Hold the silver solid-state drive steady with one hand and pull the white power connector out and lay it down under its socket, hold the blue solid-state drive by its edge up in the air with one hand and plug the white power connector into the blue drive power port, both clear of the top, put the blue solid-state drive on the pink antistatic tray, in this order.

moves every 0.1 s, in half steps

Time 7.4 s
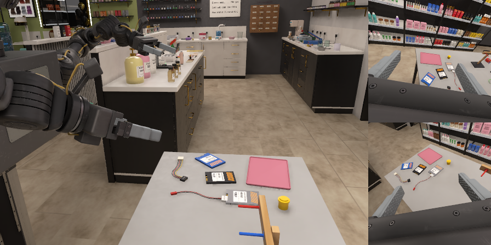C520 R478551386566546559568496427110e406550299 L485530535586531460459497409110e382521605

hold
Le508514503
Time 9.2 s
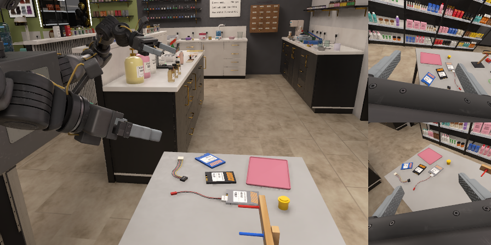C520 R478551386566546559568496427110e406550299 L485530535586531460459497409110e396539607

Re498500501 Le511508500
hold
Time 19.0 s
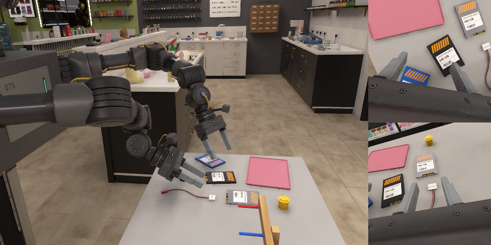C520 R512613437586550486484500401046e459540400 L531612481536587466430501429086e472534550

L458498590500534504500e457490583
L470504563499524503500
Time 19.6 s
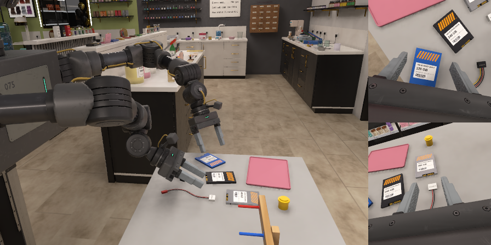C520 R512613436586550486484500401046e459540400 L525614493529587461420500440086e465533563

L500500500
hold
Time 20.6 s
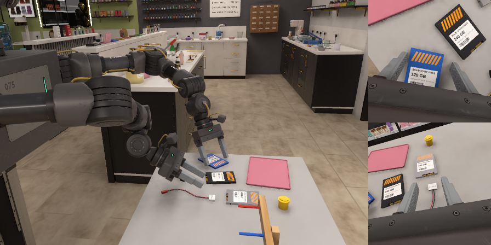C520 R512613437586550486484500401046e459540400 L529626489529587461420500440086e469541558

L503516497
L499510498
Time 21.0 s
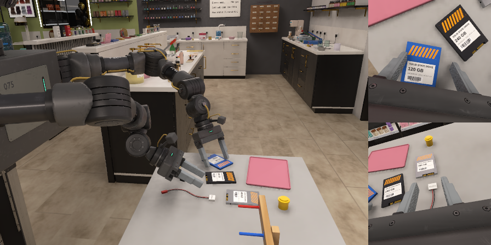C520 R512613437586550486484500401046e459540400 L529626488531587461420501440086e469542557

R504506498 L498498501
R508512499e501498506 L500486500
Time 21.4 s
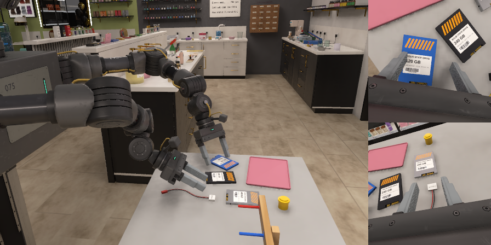C520 R514617436585550485483500401046e459541401 L531624488530587461421500439086e469541557

R524546496500502500500 L533488486501494502500
R524544494e498534494 L531500487
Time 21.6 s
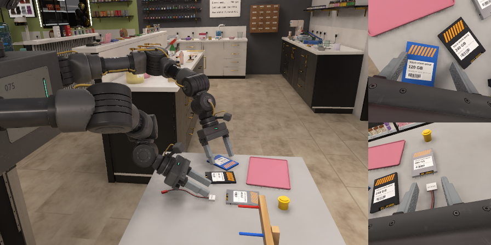C520 R517622436585550484482500402046e459544401 L534623486530588462422500438086e471540554

R518532497e499532487 L520514491500496500500
R512522497e500526485 L508522499
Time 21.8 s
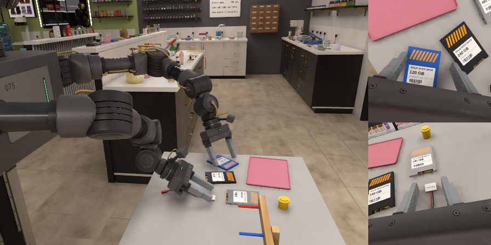C520 R519625435585550484482500402046e459548400 L536625485530588462422499437086e472541551

R506514499500500500500e500520489 L500522500
R504508498e502514488 L498514501
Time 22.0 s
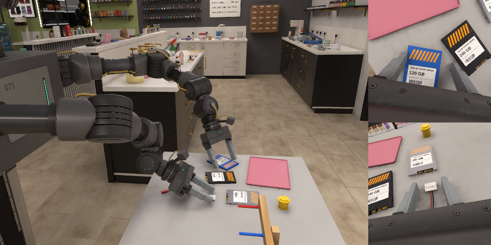C520 R519626436585550484482500402046e459550399 L536626486531587462423500437086e472542551

Re501508491
hold
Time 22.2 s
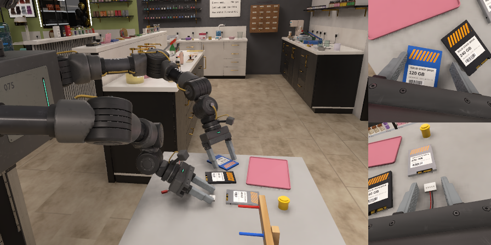C520 R519626435585550484482500402046e459551398 L536626486531587463423501437086e472542551

L498510501
R501502502
hold
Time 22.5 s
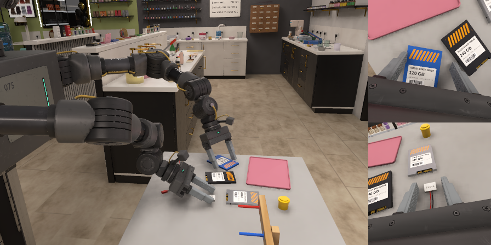C520 R519626435585550484482500402046e459551398 L536626486532587463423501437086e472542551

L498504501499500503497
L498496501
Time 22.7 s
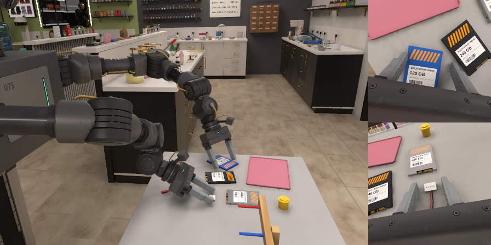C520 R519626435585550484482500402046e459551398 L536626486532587463423501437083e472542551

L506488499
L517482495499496503500
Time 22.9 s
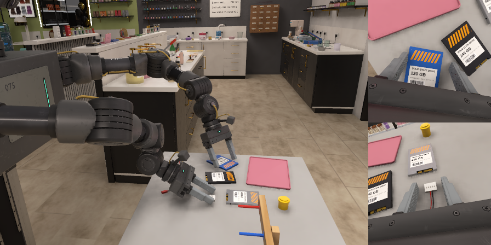C520 R520626436585550484482500402046e459551398 L537625486531587462423500436083e472542551

L525486492500494500500
L525496492500494500500
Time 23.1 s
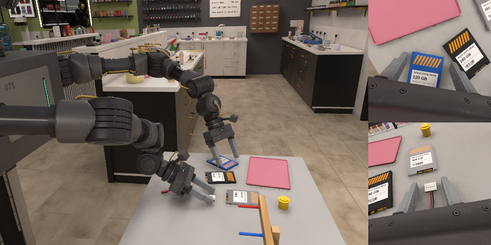C520 R520626435585550484482500402046e459551398 L539624485532587463424500435083e473541549

L519508494500494500500
L510516498
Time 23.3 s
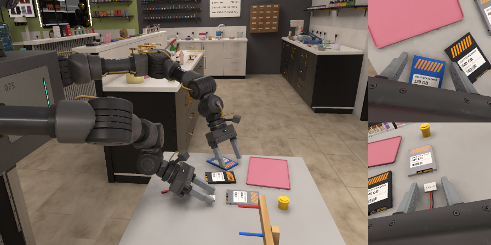C520 R520626435585550484482500402046e459551398 L541625484532587464426500433083e474542547

L503520501
L501514502
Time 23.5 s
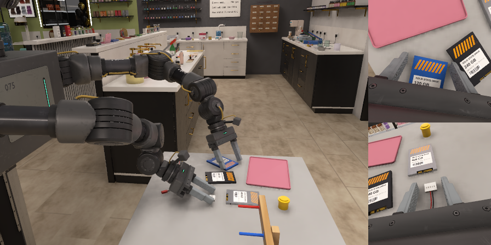C520 R520626436585550484482500402046e459551398 L542627484532587464426500433083e474543546

L498508501
hold
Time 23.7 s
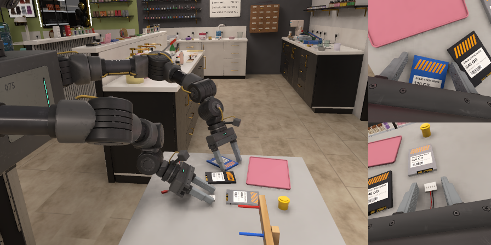C520 R520626435585550484482500402046e459551398 L541627484532587464426500433083e474544546

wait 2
R500500500500500500460 L497500497500500500460
R499500498500500500460e501508491 L496500495500500500460
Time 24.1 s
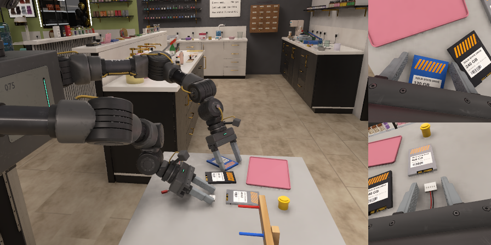C520 R520626436585550484482500402046e459551398 L541628484532587464426500433083e474544546

R499500498500500500460e501508491 L497500497500500500460
Re500504496 L497500499500500500460
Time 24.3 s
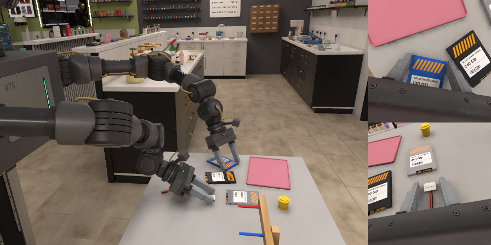C520 R519627435585550484482500402032e459552397 L541628484532587464426500433069e474544546

R501498502500500500468 L500500500500500500490
L500500500500500500490
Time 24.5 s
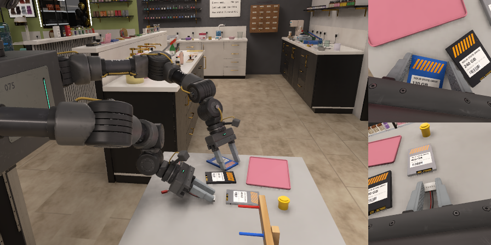C520 R520626435585550484482500402023e459552397 L541628484532587464426500433069e474544546

L500500500500500500490
hold
hold
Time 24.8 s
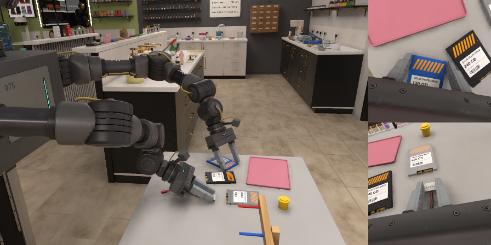C520 R520626435585550484482500402023e459552397 L541628484532587464426500433069e474544546

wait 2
R499496498 L500490500
R497490499 L499474498500498500500e501478502
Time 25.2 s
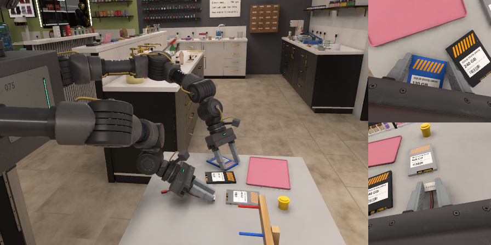C520 R520626435585550484482500402023e459552397 L541627484532587464426500433069e474544546

R496476500 L499442494500492500500e499458503
R490460502 L497416488500484500500
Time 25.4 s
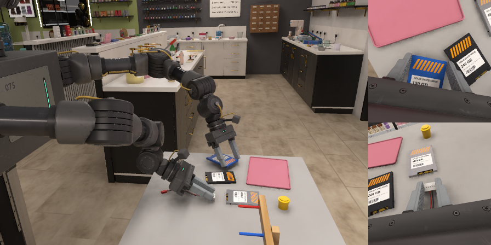C520 R519624435585550484482500402023e459551396 L541622484533587464427500431069e474540547

R484442504500498500500 L497410482501474502500
R482430510500494500500e504448498 L496422476501466502500
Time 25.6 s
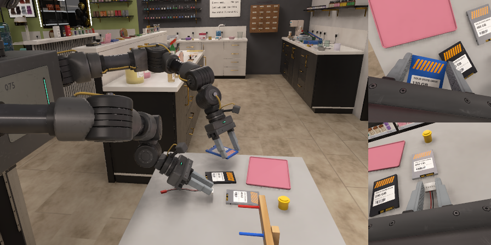C520 R518619436585550485483500402023e459548396 L541613482536587467433499425069e474534547

R479422518501488502500e502418504 L497442473503462501500
R474422526501482502500e497402508 L497458473503460501500
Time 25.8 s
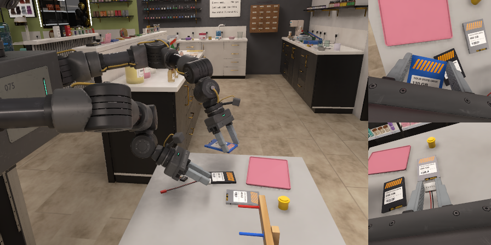C520 R516611438586550489487500401023e459540396 L540607479540588473444500417069e474531544

R472428531499478503500e494410501 L497464473501460502500
R471434534499476503500 L495464474501460502500
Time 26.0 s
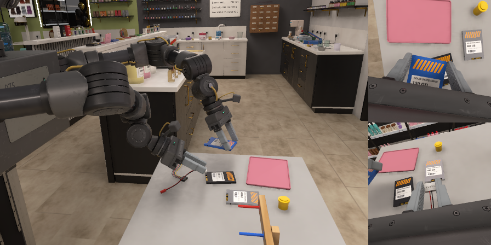C520 R513603441586551495494500400023e459530396 L540603476543588479457499410069e475528539

R472440536500476504500 L495464474501460502500
R472440536500474504500 L495464472501460502500
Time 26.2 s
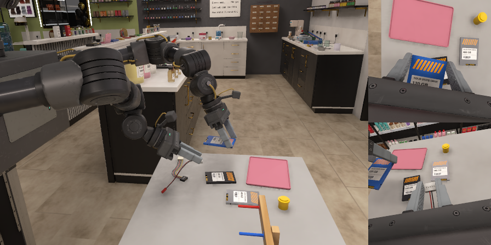C520 R510597445585552502503500400023e458524394 L540599474545588485470499405069e476526534

R472442536501474502500 L495466472501460502500
R473444533501476502500 L495464474503460501500
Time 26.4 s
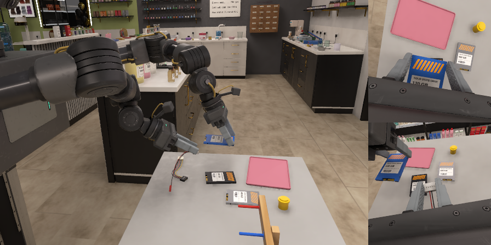C520 R507591448584553510512500401023e457519391 L539596471546589492484499401069e477523528

R479454528501480502500 L493464473503460501500e501466426
R490466522501486502500 L493466473501460502500e496456424
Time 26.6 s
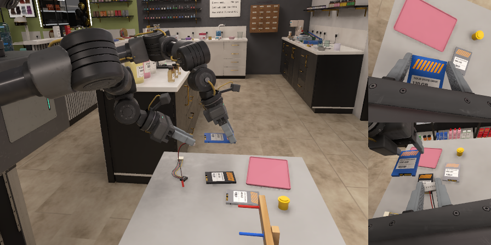C520 R505586451583553516519500402023e457516388 L538592468546589499498500400069e477520521

R504482514501492502500 L493466475501462502500e490454426
R517492508500496500500 L493470479501468502500e488458431
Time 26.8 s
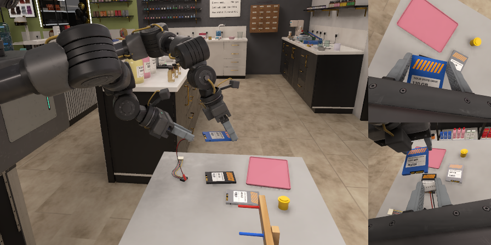C520 R505584453582554519522500403023e456514387 L538589466545589505511500401069e477515513

R525498507 L495480487500478500500e490470452
R527500506e506518489 L499488492500488500500e492482471
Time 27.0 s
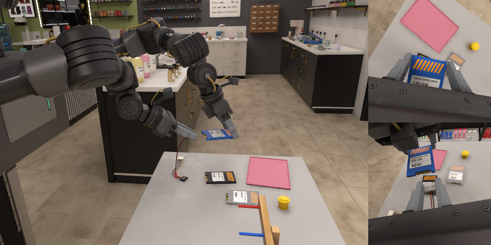C520 R507583453582554519523500403023e456515386 L537586464544589509520500402069e475512508

R525502507 L499496498500494500500
R522502506
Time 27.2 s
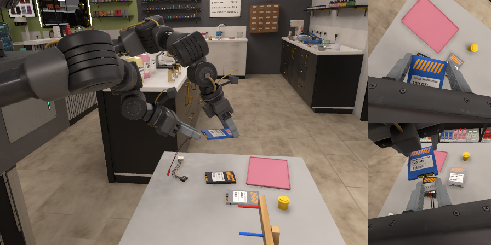C520 R510584454582554519523500403023e457517385 L537586464544589510523500403069e475511506

R514500503 L500500500
R507500501
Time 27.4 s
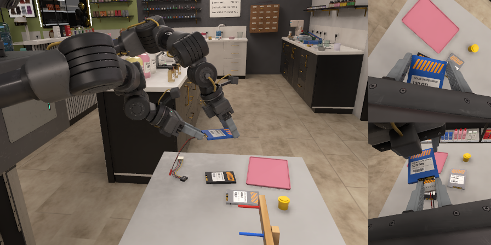C520 R512584455582554519523500403023e457518385 L537586464544589510523500403069e475511506

hold
hold
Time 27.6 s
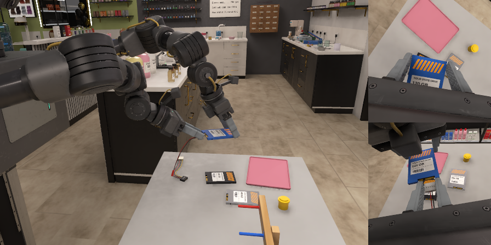C520 R512584455582554519523500403023e457518385 L537586464544589510523500403069e475511506

hold
hold
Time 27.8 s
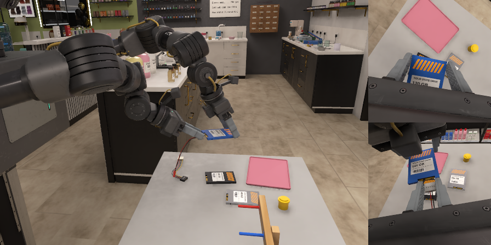C520 R512584455582554519523500403023e457518385 L537586464544589510523500403069e475511506

hold
hold
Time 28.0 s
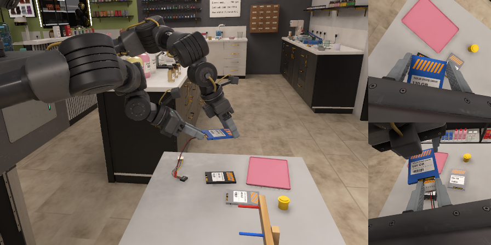C520 R512584455582554519523500403023e457518385 L537586464544589510523500403069e475511506

hold
hold
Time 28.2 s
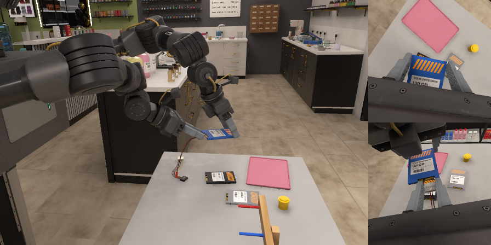C520 R512584455582554519523500403023e457518385 L537586464544589510523500403069e475511506

hold
hold
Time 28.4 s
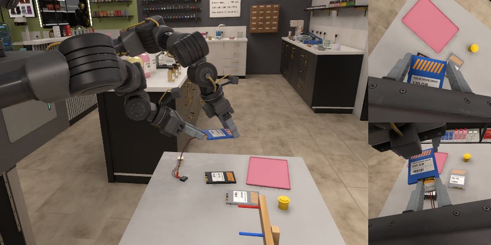C520 R512584455582554519523500403023e457518385 L537586464544589510523500403069e475511506

hold
hold
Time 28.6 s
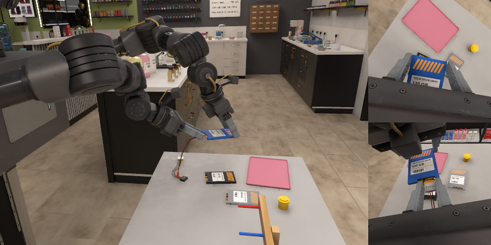C520 R512584455582554519523500403023e457518385 L537586464544589510523500403069e475511506

hold
hold
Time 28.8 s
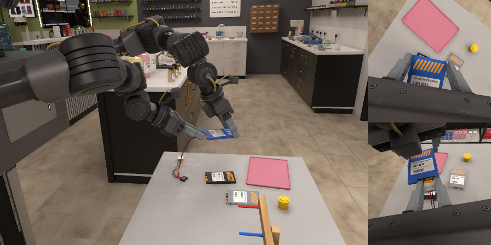C520 R512584455582554519523500403023e457518385 L537586464544589510523500403069e475511506

hold
hold
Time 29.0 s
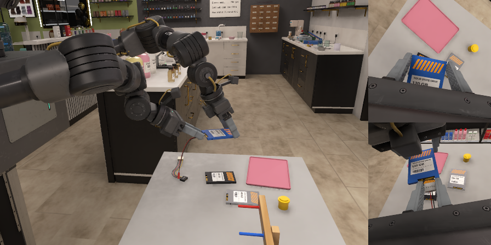C520 R512584455582554519523500403023e457518385 L537586464544589510523500403069e475511506

hold
hold
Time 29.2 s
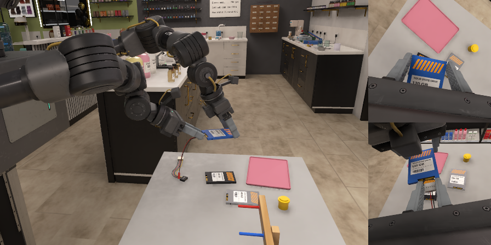C520 R512584455582554519523500403023e457518385 L537586464544589510523500403069e475511506

hold
hold
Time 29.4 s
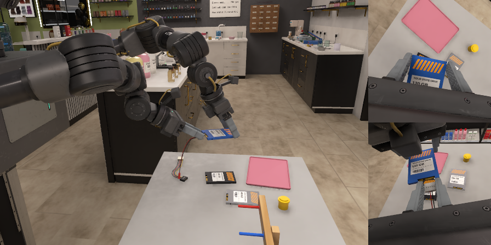C520 R512584455582554519523500403023e457518385 L537586464544589510523500403069e475511506

hold
hold
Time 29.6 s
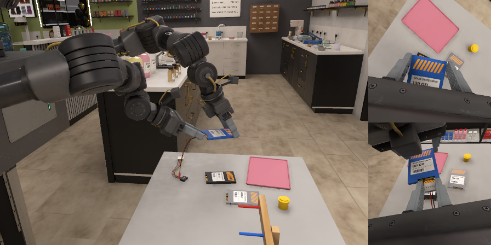C520 R512584455582554519523500403023e457518385 L537586464544589510523500403069e475511506

hold
R503500501
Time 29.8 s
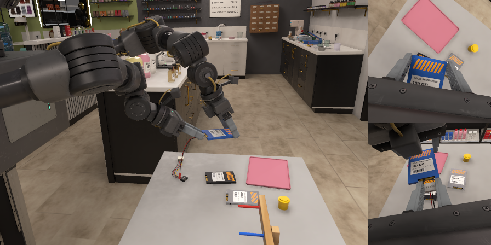C520 R512584455582554519523500403023e457518385 L537586464544589510523500403069e475511506

R505500502
R507500501
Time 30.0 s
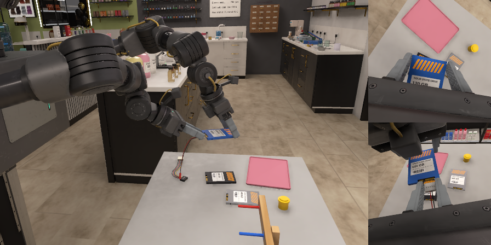C520 R513584455582554519523500403023e457518385 L537586464544589510523500403069e475511506

R507498501
R507498501502498499500
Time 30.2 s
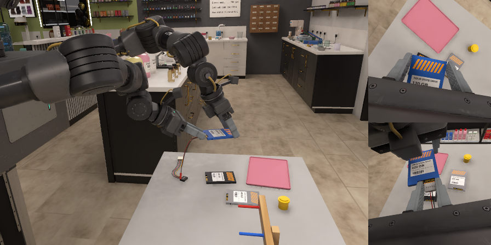C520 R513584455582554519523500403023e457518385 L537586464544589510523500403069e475511506

R508500503501498497500
R507502501
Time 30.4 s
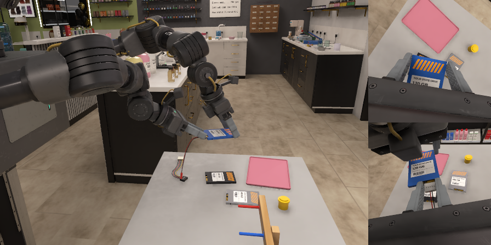C520 R514584455582553520524500403023e457519384 L537586464544589510523500403069e475511506

R510502502
R512502503501500497500
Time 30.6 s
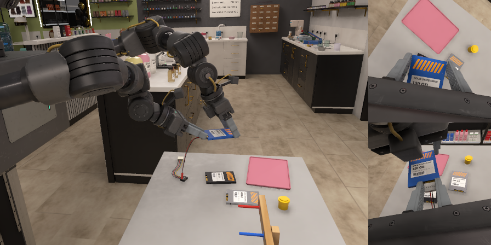C520 R515584455582553520524500403023e458519385 L538586464545589511523500403069e475511506

R517502504
R519504503500500496500
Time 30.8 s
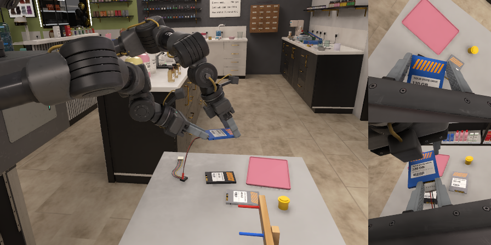C520 R516584456583552520524500403023e458519385 L538586464545588511523500403069e475511506

R519504503502500495500
R519504503
